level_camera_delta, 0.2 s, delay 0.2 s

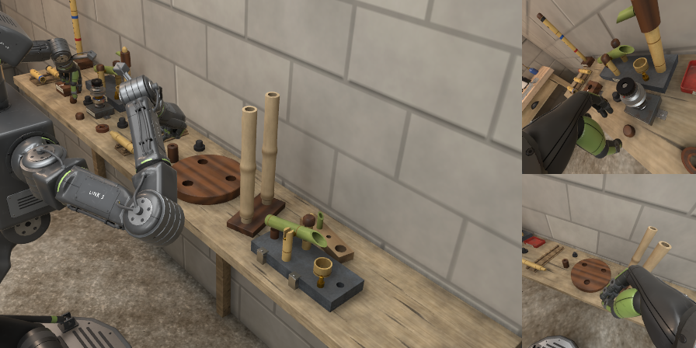R -226 661 1220, -28 91 31, 75 1 66, 0, tips 15 42 124, 24 50 125, 6 51 125, -10 41 60, -22 40 55. L -649 859 1899, 0 100 -1, 14 -1 -99, 51, tips 15 -14 124, 23 -79 126, 6 -79 126, -9 -40 66, -21 -39 59. Base. Camera 971, 2 53 85, 100 -4 0

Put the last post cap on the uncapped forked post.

R500500500t501503499i500499500m500499499r500500500l500500500 L497560506500497499501t500500500i500499500m500500500r500500500l500500499 B500500500
